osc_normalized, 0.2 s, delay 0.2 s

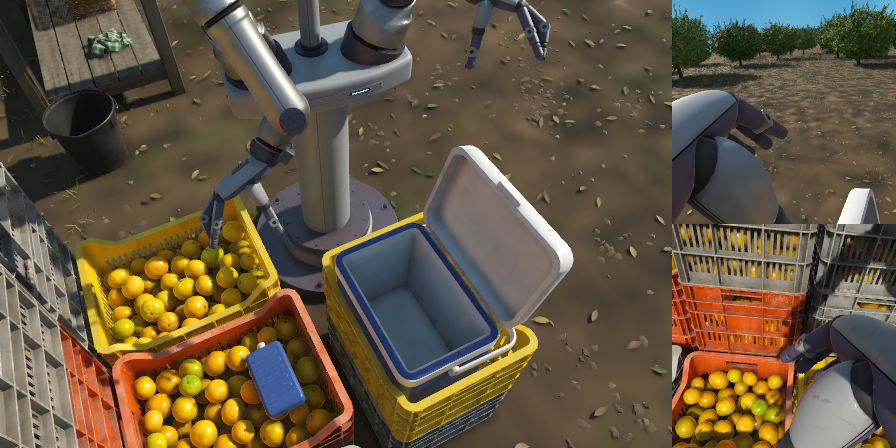R 516 -279 819, 49 -6 -87, -10 -100 1, 106, tips 16 -12 136, 28 115 137, 6 116 138, -18 116 134. L 419 270 1022, 64 -10 -76, -51 -79 -33, 106, tips 17 12 136, 28 -115 137, 6 -116 138, -18 -116 134. Camera 1134 -257 1626, -58 15 -80, 29 96 -3

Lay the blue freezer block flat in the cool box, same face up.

[0.049, -0.040, -0.269, -0.018, -0.043, 0.078, -1.00, 0.000, 0.000, 0.000, 0.000, 0.000, 0.000, 0.000, 0.000, 0.000, 0.000, 0.000, 0.000, 0.000, 0.000, 0.000, 0.000, 0.000, 0.000, -1.00, 0.000, 0.000, 0.000, 0.000, 0.000, 0.000, 0.000, 0.000, 0.000, 0.000, 0.000, 0.000]
